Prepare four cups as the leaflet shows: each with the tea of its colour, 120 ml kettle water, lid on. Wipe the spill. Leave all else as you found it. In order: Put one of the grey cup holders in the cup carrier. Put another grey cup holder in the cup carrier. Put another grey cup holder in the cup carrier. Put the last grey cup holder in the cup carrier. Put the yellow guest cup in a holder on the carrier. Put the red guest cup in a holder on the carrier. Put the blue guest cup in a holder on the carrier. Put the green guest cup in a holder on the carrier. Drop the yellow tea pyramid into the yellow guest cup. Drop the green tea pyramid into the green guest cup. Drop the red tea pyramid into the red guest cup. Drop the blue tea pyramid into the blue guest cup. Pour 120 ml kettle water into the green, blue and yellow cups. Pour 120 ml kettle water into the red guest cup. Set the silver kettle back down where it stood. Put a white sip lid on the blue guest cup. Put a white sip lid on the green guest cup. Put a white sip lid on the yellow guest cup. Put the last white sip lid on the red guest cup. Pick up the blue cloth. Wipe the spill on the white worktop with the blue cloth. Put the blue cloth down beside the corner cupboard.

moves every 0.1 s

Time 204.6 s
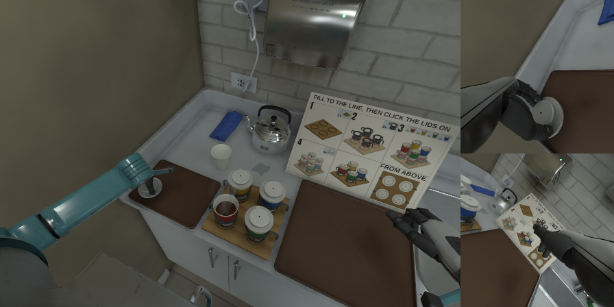C547 R594620293506597525521474594000t565595580i523580605m504584611e629563200 L435654357500600501553500415050t515486624i523421625m507421625e403598277 E525547

L547473481499514500500e502500505
L551477480499515500500e509504507
L554480479500516500500e514508507
L555481479500516500500e518509508
L555481478499516500500e522510510
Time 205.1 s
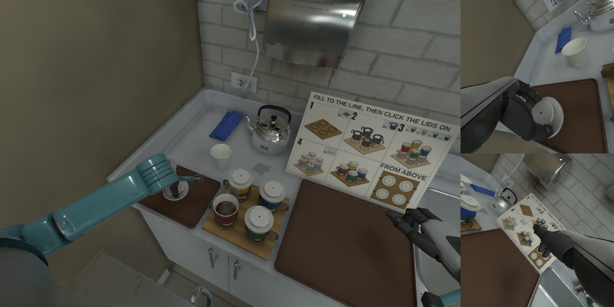C547 R594619293506597525521474594000t565595580i523580605m504584611e629563200 L461642346500600501528501404050t515486624i523421625m507421625e408600280 E525547

L554481479499516500500e525510511
L553482479500515500500e528510511
L551484480500515500500e530509511
L549487481500514499500e530509510
L541493484499512499500
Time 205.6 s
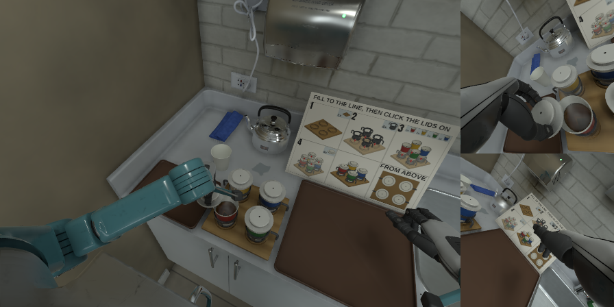C547 R594620293506597525521474594000t565595580i523580605m504584611e629563200 L486634336499600501503501400050t515486624i523421625m507421625e422605286 E525547

L529500489499509500500
L517503493500505500500
L507502497
L502501499
hold
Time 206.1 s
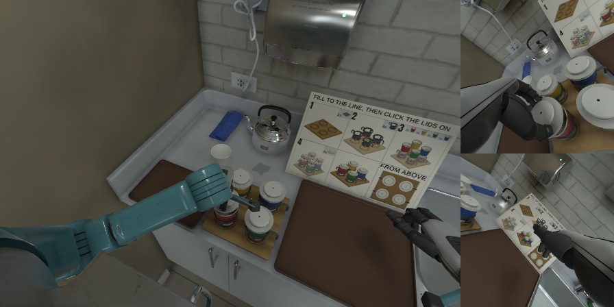C547 R594619293506597525521474594000t565595580i523580605m504584611e629563200 L497633332500600501492501400050t515486624i523421625m507421625e428607286 E525547

hold
L500506500500500499500
L499511500500500498500
L499513500
L500512501
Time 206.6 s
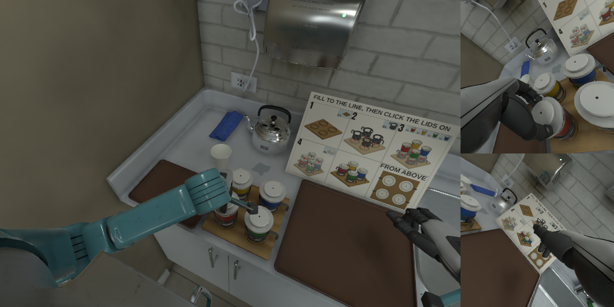C547 R594619293506597525521474594000t565595580i523580605m504584611e629563200 L497636332501600500492500400050t515486624i523421626m507421625e427607285 E525547

L500511500
L500510500t502489499
L500511500
L500512500
L499512499
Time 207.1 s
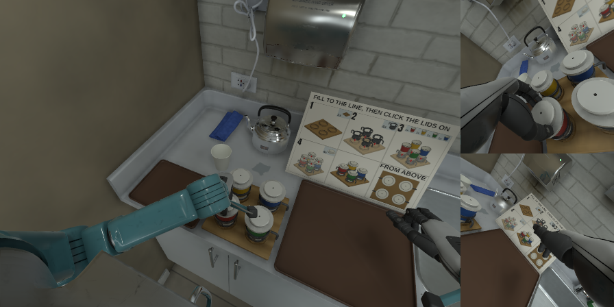C547 R594619293506597525521474594000t565595580i523580605m504584611e629563201 L498641333502600501492501400050t515486624i523421625m507422625e426608284 E525547

L499511499
L499507499
L499503499
L499499499
L500496499t500489499
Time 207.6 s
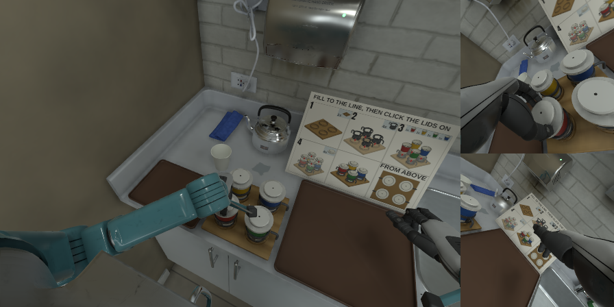C547 R593620293506597525521474594000t565595580i523580605m504584611e629563200 L497640332502600500492500400050t516486624i523421625m507421625e426608283 E525547

L500494500
L501493500
L500495500
hold
hold
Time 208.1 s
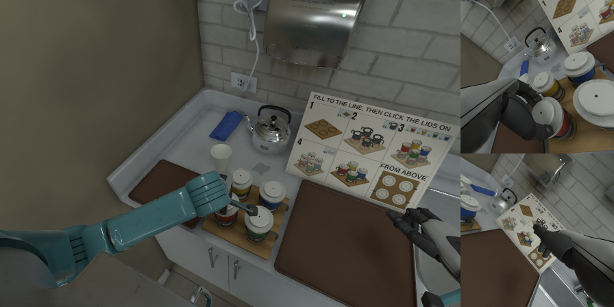C547 R594619293506597525521474594000t565595580i523580605m504584611e629563200 L497638332502600500492501400050t515486624i523421625m507421625e427608284 E525547

hold
hold
L500503500
L500505500
L500505500
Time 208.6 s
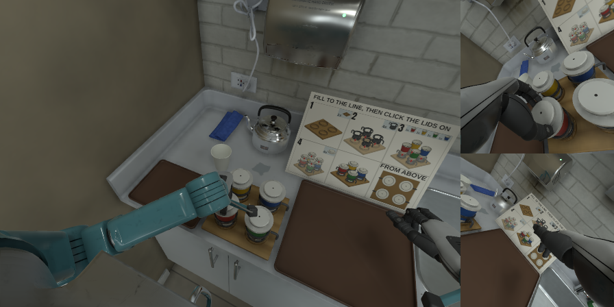C547 R594619293506597525521474594000t565595580i523580605m504584611e629563200 L497639332502600500492501400050t515486624i523421625m507421625e427608283 E525547

L500504500t500492499i500504499m500504499
Lt500497500i500501500m500501500
Lt500501500i500499500m500499500
Lt500501500i500499500m500499500
Lt500502500i500498500m500498500
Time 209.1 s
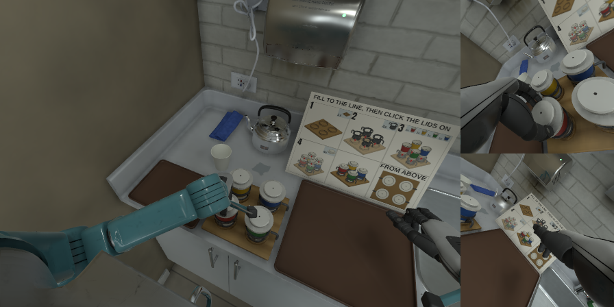C547 R594619293506597525521474594000t565595580i523580605m504584611e629563200 L497640332502600500492501400052t515487624i524420625m507420625e426608283 E525547

Lt500502500i500497500m500498500
Lt500503500m500498500
Lt500502500
Lt500502500i500498500m500497500
L500498500t500502500i500498500
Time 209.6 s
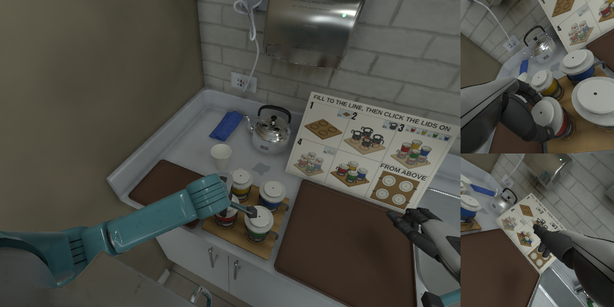C547 R594619293506597525521474594000t565595580i523580605m504584611e629563200 L497640332502600500492501400058t515490624i524416625m507417625e426608283 E525547

L500496500
L500496500e499497504
hold
hold
L500501500
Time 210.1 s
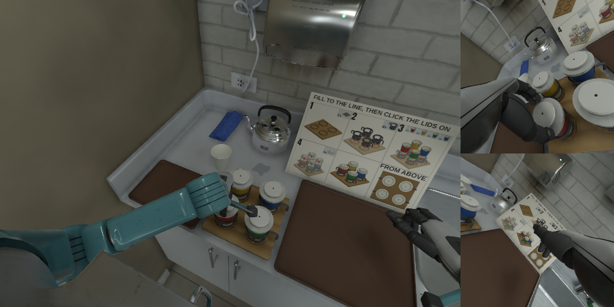C547 R594620293506597525521474594000t565595580i523580605m504584611e629563200 L497639332502600501492501400061t515492624i524415625m507415625e426607284 E525547

hold
L498495502
L494485504500498500500
L486478510500495500500
L476475517500492500500
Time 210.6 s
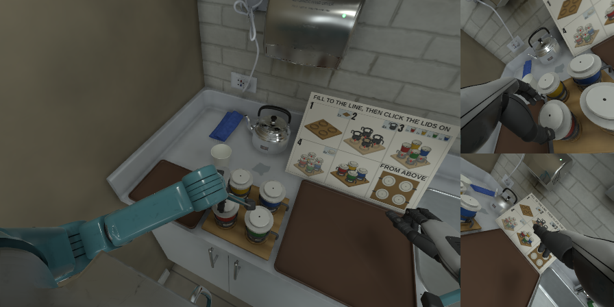C547 R594620293506597525521474594000t565595580i523580605m504584611e629563200 L494634334502600501495501400062t515492624i524415625m507415625e425606286 E525547

L467475524500489501500
L462477528500487501500
L461480529500486501500t500495500i500505500m500505500
L461483528500486501500e486488511
L466487523499488501500t500495500i500505500
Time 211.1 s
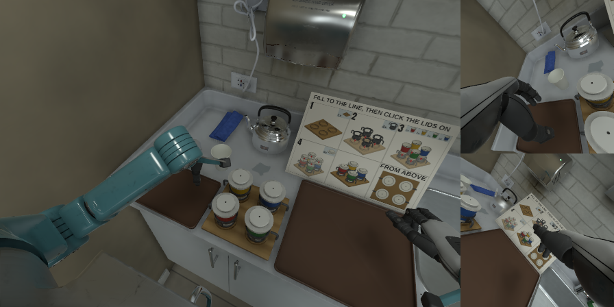C547 R594620293506597525521474594000t565595580i523580605m504584611e629563200 L475623348501600501518500402055t515489624i524418625m507419625e419601291 E525547

L474490518499492501500t500496500i500505500m500504500
L485494511500495501500t500501500i500501500m500500501
L494497504t500496500i500502500m500502500
Lt500499500m500502500
L500500500t500498500m500502500
